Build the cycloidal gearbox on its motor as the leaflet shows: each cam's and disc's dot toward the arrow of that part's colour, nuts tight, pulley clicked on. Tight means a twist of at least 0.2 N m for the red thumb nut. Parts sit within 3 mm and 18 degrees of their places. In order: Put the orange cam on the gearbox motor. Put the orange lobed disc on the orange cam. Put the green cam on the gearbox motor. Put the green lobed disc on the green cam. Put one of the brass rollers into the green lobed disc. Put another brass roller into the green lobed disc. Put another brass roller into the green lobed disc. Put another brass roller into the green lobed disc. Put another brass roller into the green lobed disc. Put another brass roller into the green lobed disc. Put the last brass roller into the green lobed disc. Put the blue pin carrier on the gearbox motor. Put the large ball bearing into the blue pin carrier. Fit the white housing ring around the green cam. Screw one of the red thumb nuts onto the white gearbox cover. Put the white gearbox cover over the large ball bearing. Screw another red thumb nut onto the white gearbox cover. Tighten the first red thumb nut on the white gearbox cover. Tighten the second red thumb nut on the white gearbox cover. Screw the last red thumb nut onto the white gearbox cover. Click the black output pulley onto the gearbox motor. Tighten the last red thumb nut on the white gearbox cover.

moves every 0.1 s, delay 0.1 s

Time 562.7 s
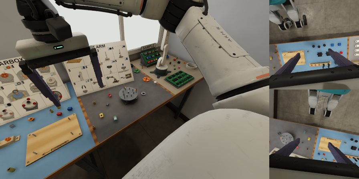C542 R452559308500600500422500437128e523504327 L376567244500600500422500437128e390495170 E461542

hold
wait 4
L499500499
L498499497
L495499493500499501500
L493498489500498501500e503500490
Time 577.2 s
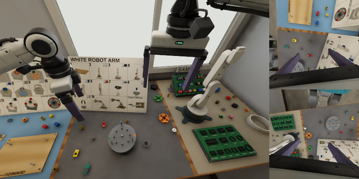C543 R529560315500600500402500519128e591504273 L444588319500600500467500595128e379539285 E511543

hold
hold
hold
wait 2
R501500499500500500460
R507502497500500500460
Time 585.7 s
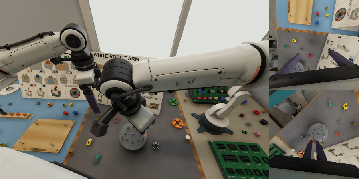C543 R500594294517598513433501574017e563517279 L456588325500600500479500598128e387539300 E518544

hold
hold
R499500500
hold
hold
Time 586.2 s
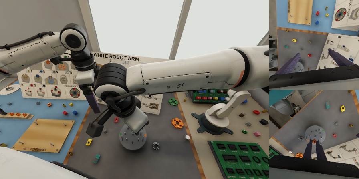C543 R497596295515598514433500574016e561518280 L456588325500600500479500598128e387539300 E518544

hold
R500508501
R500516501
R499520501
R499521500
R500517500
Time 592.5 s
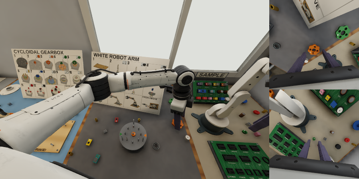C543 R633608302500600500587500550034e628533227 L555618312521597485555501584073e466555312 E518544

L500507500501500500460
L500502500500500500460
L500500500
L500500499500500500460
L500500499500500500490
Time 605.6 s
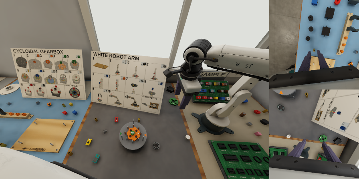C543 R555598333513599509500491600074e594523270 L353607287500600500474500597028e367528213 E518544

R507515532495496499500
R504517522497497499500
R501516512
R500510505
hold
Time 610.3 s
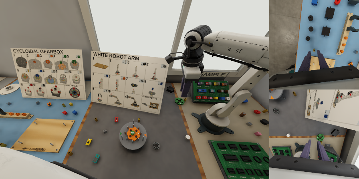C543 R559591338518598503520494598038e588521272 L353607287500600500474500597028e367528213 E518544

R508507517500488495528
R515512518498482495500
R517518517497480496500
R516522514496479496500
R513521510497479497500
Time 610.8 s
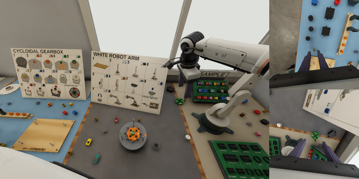C543 R566597347524597506492496600074e582525276 L353607287500600500474500597028e367528213 E518544

R508518507498479499500
R505516504498484499500
R502513501499490499500
R500507500500495500500
R501502500
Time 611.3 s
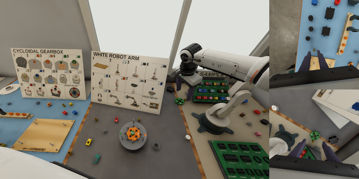C543 R569606350524597509463500593074e583530276 L353607287500600500474500597028e367528213 E518544

hold
hold
hold
R500508501
R500516501
R499523500
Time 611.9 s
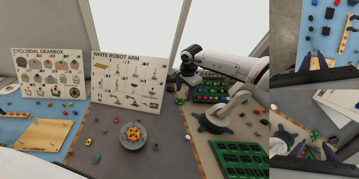C543 R569608350524597510463500593074e583531276 L353607287500600500474500597028e367528213 E518544

R500525500
R500521500
R500515501500500500460
R500507500500500500460
R500502500500500500460
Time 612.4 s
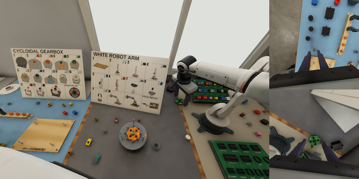C543 R569619350524597509463500593074e582537277 L353607287500600500474500597028e367528213 E518544

R500500500
R500500500500500500460
R500500500500500500490
R500500500500500500490
R500500500500500500490
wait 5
R500492500
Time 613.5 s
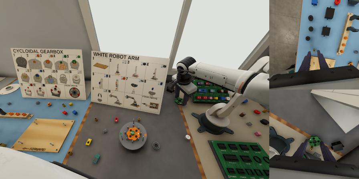C543 R569620350524597509463500593055e582538277 L353607287500600500474500597028e367528213 E518544

R500485500
R502481501499500499500
R504481503498500498500
R505480505497501497500
R506480504497501497500
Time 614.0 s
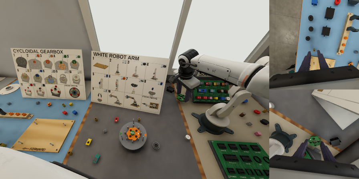C543 R570611351526596507463503593055e581534277 L353607287500600500474500597028e367528213 E518544

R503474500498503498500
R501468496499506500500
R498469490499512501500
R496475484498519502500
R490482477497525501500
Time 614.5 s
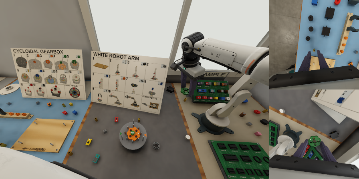C543 R571596349527596500477506597055e577527278 L353607287500600500474500597028e367528213 E518544

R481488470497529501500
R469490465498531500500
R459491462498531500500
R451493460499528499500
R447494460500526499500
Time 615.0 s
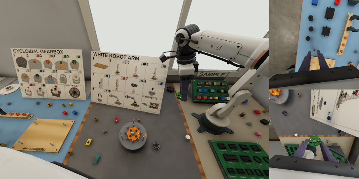C543 R555589331522596483532509594056e578523277 L353607287500600500474500597028e367528213 E518544

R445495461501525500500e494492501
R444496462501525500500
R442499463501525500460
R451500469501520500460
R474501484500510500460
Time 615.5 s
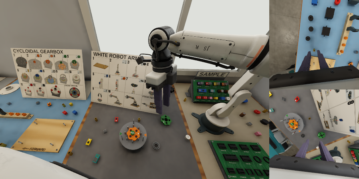C543 R525587310515596478571505570045e574520277 L353607287500600500474500597028e367528213 E518544

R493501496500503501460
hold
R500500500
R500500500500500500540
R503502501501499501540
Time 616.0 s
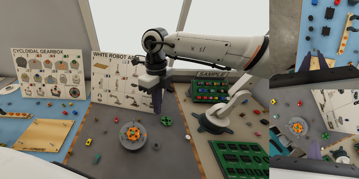C543 R521587308513596477575505566000e572519278 L353607287500600500474500597028e367528213 E518544

R506506503502497502540
R511511505503493504540
R517516508505490505540
R523520511507487507540
R527524513509484508528
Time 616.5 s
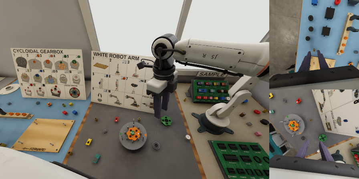C543 R527593310509598485566505575056e579522276 L353607287500600500474500597028e367528213 E518544

R527525513509484507500
R523524510507486506500
R515520507505491504500
R507515504503496502500
R502509501
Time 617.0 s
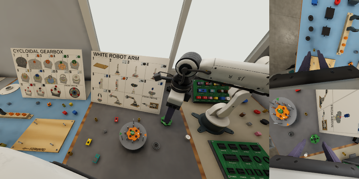C543 R539606316500600499546500589074e596529269 L353607287500600500474500597028e367528213 E518544

R501504500
hold
hold
hold
R500507500500499500500
R500516501
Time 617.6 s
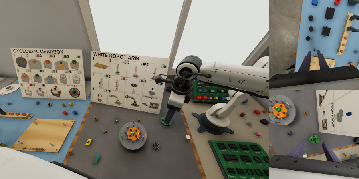C543 R539607316500600500546500589074e597530268 L353607287500600500474500597028e367528213 E518544

R500524501
R500527501
R500522500
R500515500501500500460
R500508500500500500460
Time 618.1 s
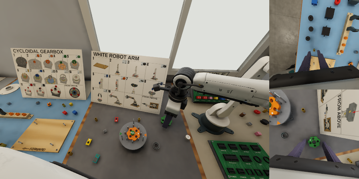C543 R539619316500600500545500589074e596536269 L353607287500600500474500597028e367528213 E518544

R500502500500500500460
R500499500500500500460
R500499500500500500490
R500500500500500500490
R500500500500500500490
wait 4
R500492500
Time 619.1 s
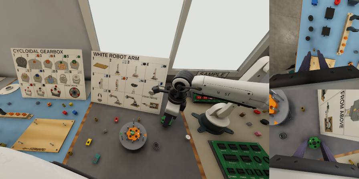C543 R539621316500600500545500589056e596537269 L353607287500600500474500597028e367528213 E518544

R500483500
R499471500
R498461499500501500500
R493455495500504500500
R486456491500507500500
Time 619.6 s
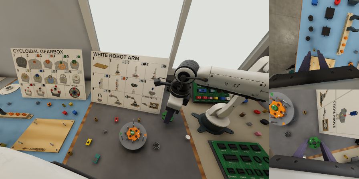C543 R539609316500600500545500589056e597531269 L353607287500600500474500597028e367528213 E518544

R476465486500512500500e490477503
R466475480500517501500
R455483475500522501500
R448487473500526502500
R445493473500527502500
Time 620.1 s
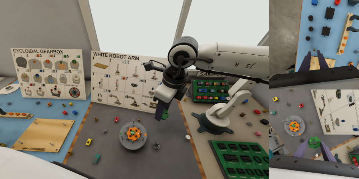C543 R523591307499600501568500574056e590520271 L353607287500600500474500597028e367528213 E518544

R446499475499526501500
R455505481499522500500
R467510486499517499500
R481514492499510499500
R491515497499504500500
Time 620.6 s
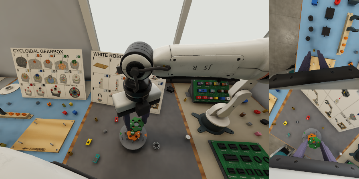C543 R498591295500600501593500538056e571517278 L353607287500600500474500597028e367528213 E518544

R497509500
R500503500
hold
hold
hold
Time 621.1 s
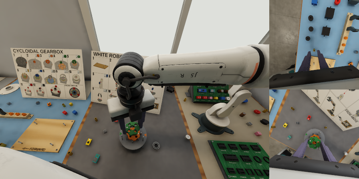C543 R495596294500600500594500534056e568519279 L353607287500600500474500597028e367528213 E518544

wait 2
R500505500 L500506500
R500511500 L500512500
R499516500 L500518500
R499517500 L500520501
R500514500 L500516500
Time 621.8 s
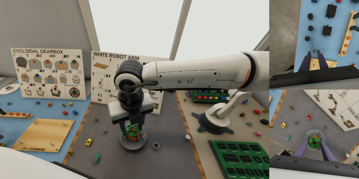C543 R495601294500600500594500534056e568521279 L353613287500600500474500597028e366529214 E518544

R500509500 L500511500
L500506500
R500501500
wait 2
R500500500500500500510 L500500500500500500472
R500500500500500500506
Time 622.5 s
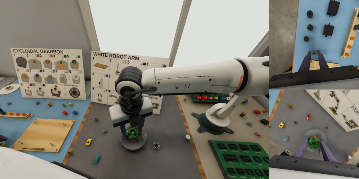C543 R495604294500600500594500534056e568523280 L353617287500600500474500597028e366530215 E518544

hold
hold
hold
hold
hold
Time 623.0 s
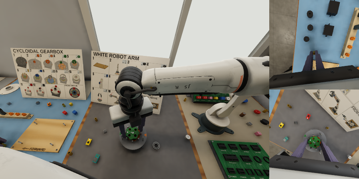C543 R495604294500600500594500535062e568523280 L353617287500600500474500597011e366530215 E518544

hold
R500494500 L500492500
R500486500 L501483500
R502477500 L502472500e502496496
R505473500500500500482 L505464502499499499500e501497498
R514477499 L514463505498497498500
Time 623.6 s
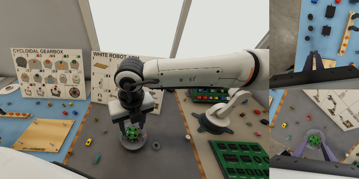C543 R496597294500600500594500534062e568520279 L354608287500600500474500597011e366528214 E518544

R523485499 L524467509497496497500
R535493499 L538475513496494495500
R546498498 L549485517495492494500
R554501498 L555495520494491495500
R558502498 L558501522495492496500
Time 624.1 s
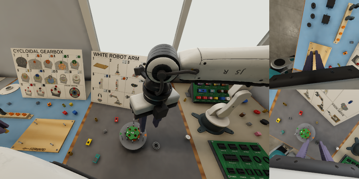C543 R514591294500600500594500535044e583517273 L373594294507600494463508593011e364526221 E518544

R558502498e546502470 L560504522496494497500e493508541
R555502498e541503469 L560504522497495499500
R548502498e534504471 L559503520499496500500
R540502498e526503475 L559503518500497501500
R528501498 L560502514500498502500
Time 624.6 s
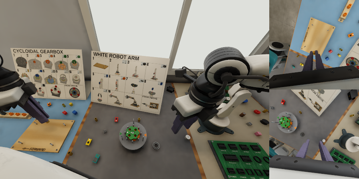C543 R543592292499600500594501535044e608519257 L406596305510599489455515588011e361529245 E518544

R518500499 L561501510501498503500
R509500500 L561499505501498503500
L562497501501498502500
L562496498502496502500
L562494495502495502500e538510557
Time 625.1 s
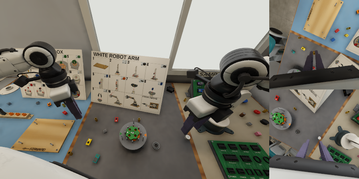C543 R550592292500600500594500535044e613520251 L440596309504599491451510586011e370537277 E518544

L562492493502495501500e544504554
L561491492503493501500e550503550
L560490491503492501500
L558491490503492501500
L550495490503492501500
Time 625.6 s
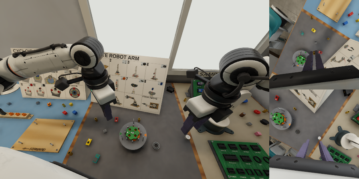C543 R550592292500600500594500535044e613520252 L474591304501600496440503580011e396540306 E518544

L541500492503493500500e545491518
L527505495502496500500e527486510
L515508497501498499500
L506506499
hold
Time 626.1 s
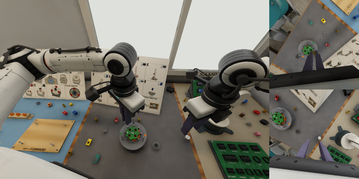C543 R550593292500600500594500534044e613520252 L490593301500600500433500574011e417537316 E518544

hold
hold
hold
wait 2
L500506499501500502500
L501513499502500503500
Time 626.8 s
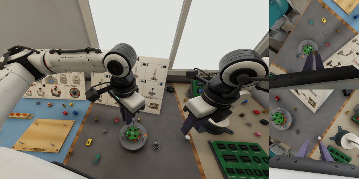C543 R550593292500600500594500534044e613520252 L490593301500600501433500574011e417538316 E518544

L501517499503500502500
L500517499502500501500
L500514499
L500511500
L499510500
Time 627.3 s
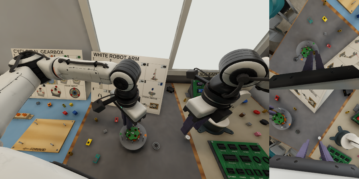C543 R550593292500600500594500534044e613520252 L490602300497600503433495574011e420541317 E518544

L499509500
L500505500
hold
hold
L500500500497500497500
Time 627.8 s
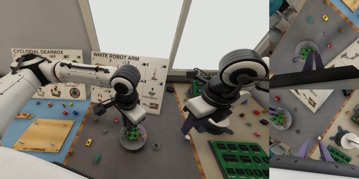C543 R550593292500600500594500534044e613520252 L490605301497600504433495574011e420543316 E518544

L500500500495500495510
L500500500496499496507
hold
hold
hold
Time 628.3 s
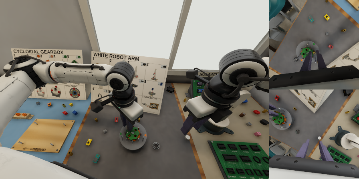C543 R550593292500600500594500534044e613520252 L490605301502600498433503574021e415544315 E518544

hold
hold
hold
L500493500
R499500501500501500484 L500485500
R493500504 L498478499
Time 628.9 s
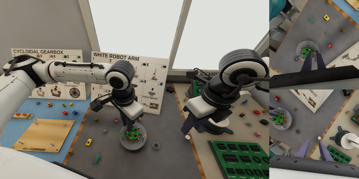C543 R550593292500600500594500534044e613520252 L490603300502600498433503574018e415544315 E518544

R485501507 L494474498498498500511
R474501513500501500500 L485479495496494501500
R464501519500502500500 L476488490494490501500
R454501525500503500500 L463496485491486502500
R447502528501503500500 L453502480489482503500
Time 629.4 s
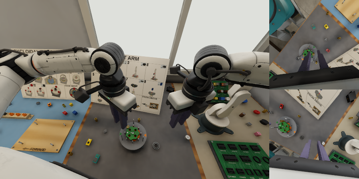C543 R536593299500600499595500532028e604520261 L482593297502600492425507565029e409539313 E518544

R445502529501503500500 L447506478488479504500
R447502528501503500500 L444507477487478505500
R455505524501502501500 L443506476486478507500
R465510519501502501500 L443506476486478508500
R477520514 L447507477487480509500
